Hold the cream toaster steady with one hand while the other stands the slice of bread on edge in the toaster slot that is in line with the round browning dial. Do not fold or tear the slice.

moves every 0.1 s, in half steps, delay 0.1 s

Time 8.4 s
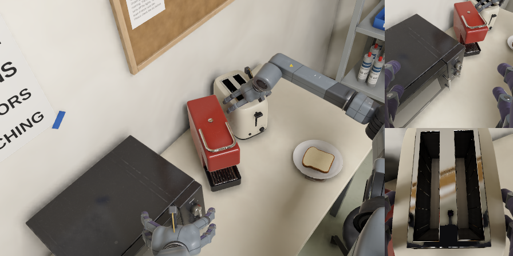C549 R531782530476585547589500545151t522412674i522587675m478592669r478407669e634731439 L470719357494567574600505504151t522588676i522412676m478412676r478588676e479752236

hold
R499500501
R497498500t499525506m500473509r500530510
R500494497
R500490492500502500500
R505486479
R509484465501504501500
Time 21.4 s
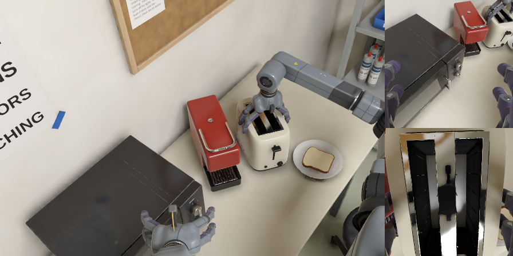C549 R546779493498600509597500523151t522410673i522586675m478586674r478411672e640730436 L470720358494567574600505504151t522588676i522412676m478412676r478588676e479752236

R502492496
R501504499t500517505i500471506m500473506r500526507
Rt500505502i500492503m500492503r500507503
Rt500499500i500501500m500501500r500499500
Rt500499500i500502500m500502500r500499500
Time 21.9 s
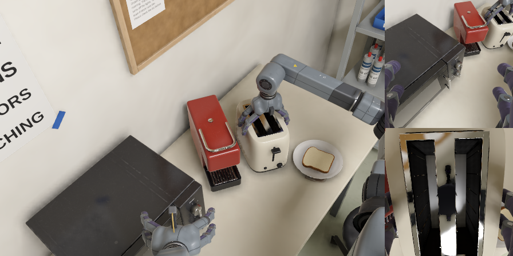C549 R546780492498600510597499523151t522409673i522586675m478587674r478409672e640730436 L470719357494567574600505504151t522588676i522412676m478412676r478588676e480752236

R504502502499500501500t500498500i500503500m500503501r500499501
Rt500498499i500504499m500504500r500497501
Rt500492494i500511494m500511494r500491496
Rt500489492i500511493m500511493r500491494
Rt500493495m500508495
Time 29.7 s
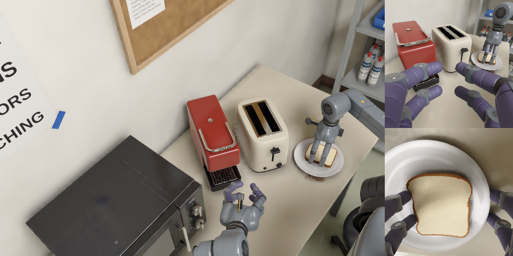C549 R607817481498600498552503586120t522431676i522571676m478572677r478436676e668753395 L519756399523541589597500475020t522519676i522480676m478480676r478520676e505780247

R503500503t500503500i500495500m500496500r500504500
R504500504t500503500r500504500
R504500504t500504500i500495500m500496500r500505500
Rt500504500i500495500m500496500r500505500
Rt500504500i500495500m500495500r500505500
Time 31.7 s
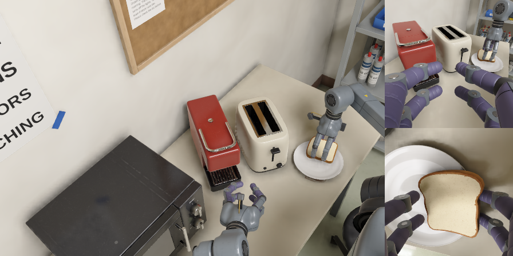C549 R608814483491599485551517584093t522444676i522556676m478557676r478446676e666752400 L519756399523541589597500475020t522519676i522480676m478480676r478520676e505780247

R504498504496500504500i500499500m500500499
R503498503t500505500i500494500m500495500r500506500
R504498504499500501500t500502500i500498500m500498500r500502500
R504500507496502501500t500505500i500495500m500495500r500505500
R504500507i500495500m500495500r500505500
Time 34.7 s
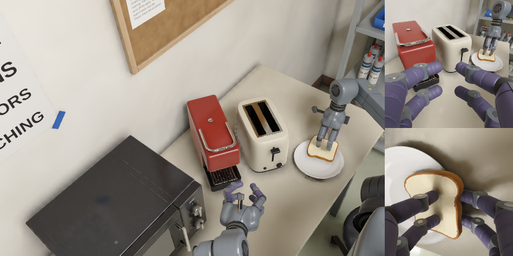C549 R613816490487597478550525583028t522476675i522523675m478524675r478476674e663749407 L519756399523541589597500475020t522519676i522480676m478480676r478520676e505780247

R505500506490500507500m500497500r500503500
R504500507487500509500t500503500i500497500r500503500
R504500507483500510500m500497499r500504499
R504500507480500513500t500503499i500497499m500497499e480484537
R504500507481500512500m500497499r500503499e483478535
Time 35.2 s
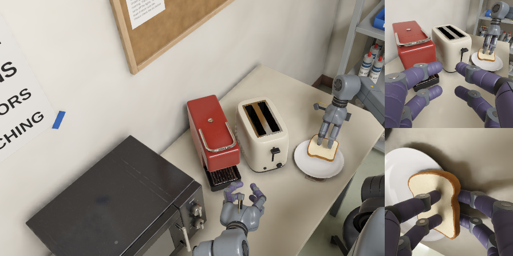C549 R614816492480592467548539579021t522479675i522520675m478521675r478480675e659748413 L519756399523541589597500475020t522519676i522480676m478480676r478520676e505780247

Rt500502500i500498500
Rr500502500
Rm500499500
Rt500502500i500498500m500498500r500502500
Rm500497500r500502500
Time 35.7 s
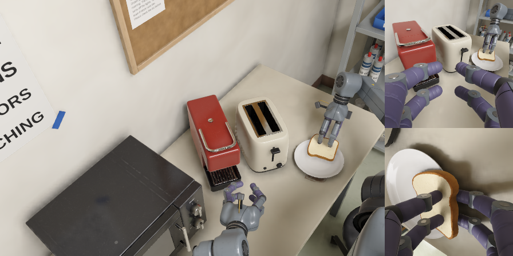C549 R614816492475588459546548575017t522481675i522518674m478518674r478482674e656746417 L519756399523541589597500475020t522519676i522480676m478480676r478520676e505780247

Rr500502500
R500502500497500503500t500502500i500497500m500497500r500503500
R501502501491500505500e491486519
R503504503485498508500t500503499i500497499m500497499e481476533
R503504506481500512500i500497499m500497499r500503499e470476541
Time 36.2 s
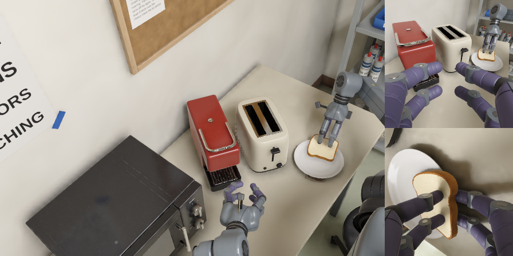C549 R614816492473586456545551573014t522483675i522516675m478517675r478484675e656744419 L519756399523541589597500475020t522519676i522480676m478480676r478520676e505780247

R504504507477500513500t500503499
R504502507475500514500r500503499
R503500506481500512500m500498500e446492541
R504500504488500508500
R504498504490500507500r500503500
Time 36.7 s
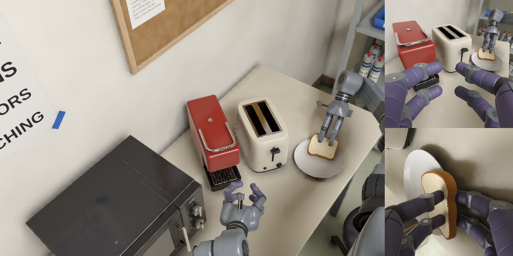C549 R614817493464571440537570561010t522485674i522514674m478515674r478485674e642740431 L519756399522541589597500475020t522519676i522480676m478480676r478520676e505780247

R501498501493500504500i500498500
Rm500498500
Rt500502500r500502499
R501500499i500497499r500502499
hold
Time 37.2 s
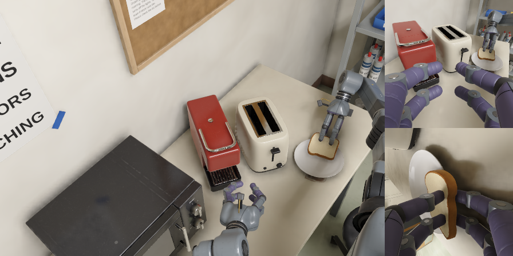C549 R615816494462567437535574558009t522486674i522514675m478514675r478486675e636740435 L519756399523541589597500475020t522519676i522480676m478480676r478520676e505780248

R500496500501500499500i500498500
R499490499504500496500t500501500r500501500e532488490
R500486497506500497500i500499500
R500482497
R499484499499502501500m500499500
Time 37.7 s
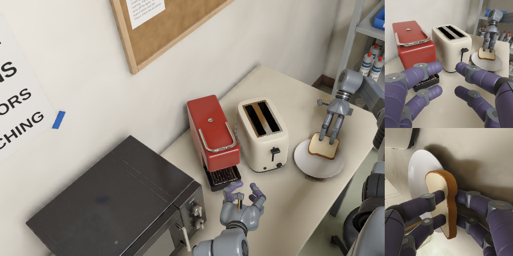C549 R615815494463570438536572560008t522486675i522514675m478514675r478487675e641738433 L519756399523541589597500475020t522519676i522480676m478480676r478520676e505780247

R499484499494502503500
R499486499493500504500
R497484497
R497484494499500501500
R499486493500500500500
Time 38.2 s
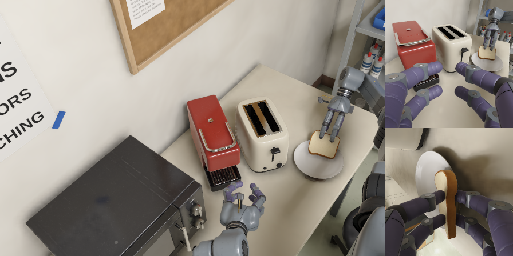C549 R614810494461567436535575557008t522487675i522513675m478513675r478487675e641737433 L519756399523541589597500475020t522519676i522480676m478480676r478520676e505780247

R495482491506500497500
R492476488510500493500
R494470487512500492500e553496466
R492466485513500494500
R492464485515500492500
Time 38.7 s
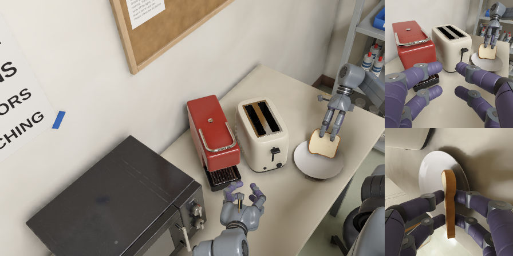C549 R613805491464572441538569562008t522487675i522513675m478513675r478487675e651735427 L519756399523541589597500475020t522519676i522480676m478480676r478520676e505780247

R494464487517500490500
R492466488520500487500
R492466488522500485500e533506462
R494464487525500486500
R495464488525500486500
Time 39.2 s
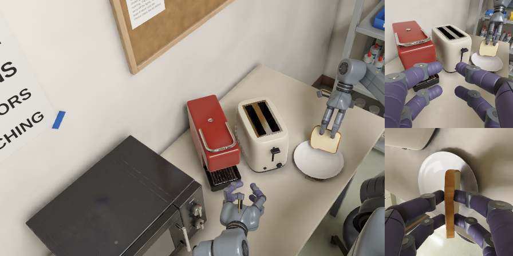C549 R611796488473586456544552573008t522487675i522513675m478513675r478487675e663735417 L519756399523541589597500475020t522519676i522480676m478480676r478520676e505780248

R493466490525500486500
R493468490522500485500
R495474491517500490500
R496482496512500492500e506508486
R499492499506500495500e499512493
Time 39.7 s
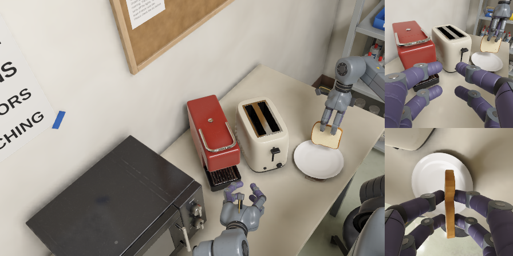C549 R610788486485596477550528582008t522487675i522513675m478513675r478487675e670734409 L519756399523541589597500475020t522519676i522480676m478480676r478520676e505780247

R499498499
hold
hold
hold
hold
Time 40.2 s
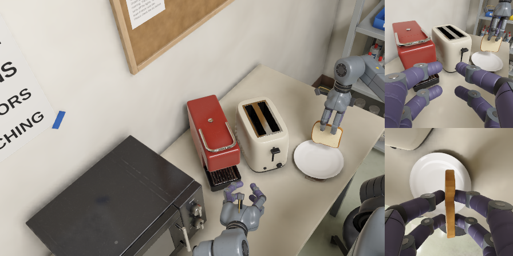C549 R610787486487597479551524583008t522487675i522513675m478513675r478487675e670736408 L519756399523541589597500475020t522519676i522480676m478480676r478520676e505780247

hold
hold
Le489494497
Le469478490
Le457466485
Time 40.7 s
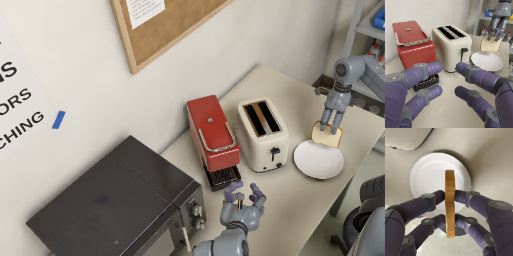C549 R610787486487597479550524583008t522487675i522513675m478513675r478487675e670736408 L519756399523541589597500475020t522519676i522480676m478480676r478520676e504779247

Le453462484
Le454462485
Le457460488
Le460458488
Le461458490
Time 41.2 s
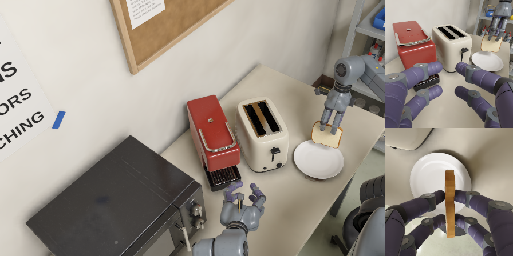C549 R610787486487597479550524583008t522487675i522513675m478513675r478487675e670736408 L519756399522541589597500476020t522519676i522480676m478480676r478520676e492769243

Le462458491
Le464456493
Le466456493
Le469456496
Le471454494
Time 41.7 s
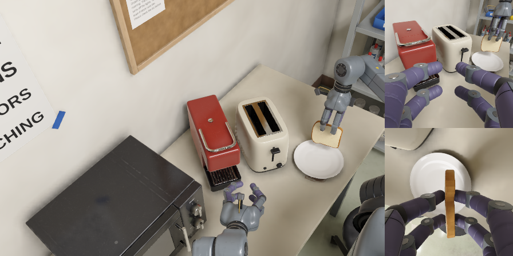C549 R610787486487597479550524583008t522487675i522513675m478513675r478487675e670736408 L519756399522541589597500476020t522519676i522480676m478480676r478520676e482758241

Le472454496
Le473454497
Le475454499
Le476454500
R500494500503502500500 L503500506e483468508
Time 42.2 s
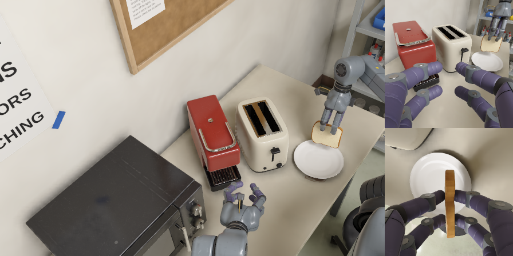C549 R610787486487597479550524583008t522487675i522513675m478513675r478487675e670736408 L519756399522540589597500476020t522519676i522480676m478480676r478520676e474745240

R497484500504504499500 L506500516
R493468498506506497500 L515502532
R490452501509512495500 L523504552
R487438501510516493500 L529504571
R484426501512518492500 L534506582
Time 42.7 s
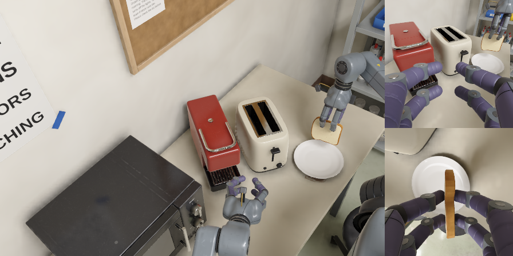C549 R609780486488598485556519581008t522487675i522513675m478513675r478487675e670736407 L522756406523541589597500475020t522519676i522480676m478480676r478520676e472743248

R483420499515520492500 L537506588
R483420499515520492500 L538506590
R483420499513520494500 L540506588
R482420501512520492500 L538506590
R476428503512520492500 L535506587
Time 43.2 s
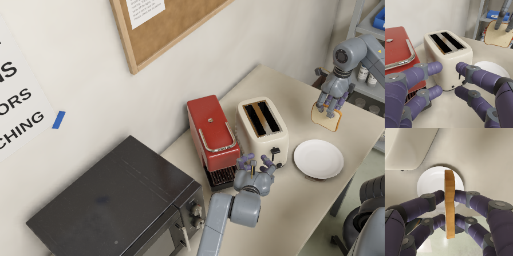C549 R605759487494600500571505571008t522487675i522513675m478513675r478487675e670732410 L532758430523541588597500475020t522519676i522480676m478480676r478520676e476746275

R469442504510520493500 L536506584
R456460505506518495500 L533506578
R444476507501516499500 L532508571
R436490510499518499500 L531510567
R429498511497518500500 L531510567e532480562
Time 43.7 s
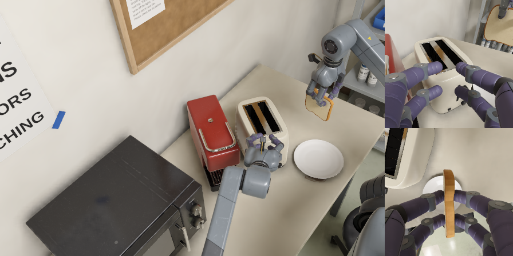C549 R595745489500600507582496557008t522487675i522513675m478513675r478487675e664727419 L542760453523541588597500475020t522519676i522480676m478480676r478520676e485746297

R427502512496516501500 L530510562
R427502512497516503500e460480539 L527510557
R426502511497518503500e454484539 L522512545
R426500511499518501500 L515512535
R427500512499516501500 L508516520
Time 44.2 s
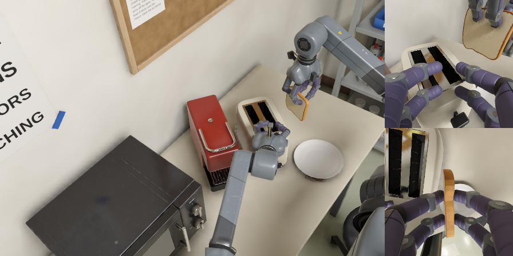C549 R575745492501600504591498542008t522487675i522513675m478513675r478487675e653720431 L550763469523541588597500475020t522519676i522480676m478480676r478520676e495742312

R426502511497516503500 L503518506
R433502510497516503500 L500518500
R440502508499514501500 L499514499
R454500506499510501500 L500510500
R471500504499506501500 L500508500
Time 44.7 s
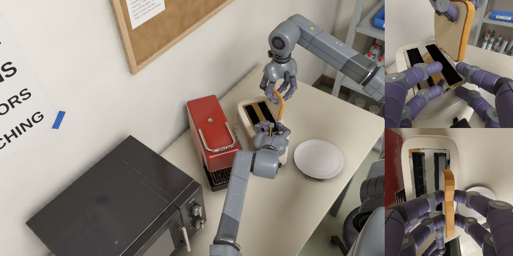C549 R556746495501600501596499527008t522487675i522513675m478513675r478487675e641711440 L551768472523541589597500475020t522519676i522480676m478480676r478520676e498743314

R486500502500504503500 L501510499
hold
Lm500501500
hold
hold
